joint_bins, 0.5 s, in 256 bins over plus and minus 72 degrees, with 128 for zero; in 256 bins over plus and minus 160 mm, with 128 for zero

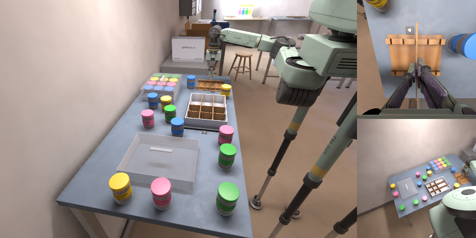R joints 99 99 -83 87 -81 98 -102, 549 -456 87, 0 0 -100, 100 3 0, 2. Torso joints 596. Base. Camera 526 656 506, 18 -80 -58, -98 -21 -1

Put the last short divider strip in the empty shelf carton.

129 136 134 134 137 132 163 0 128 128 128 128
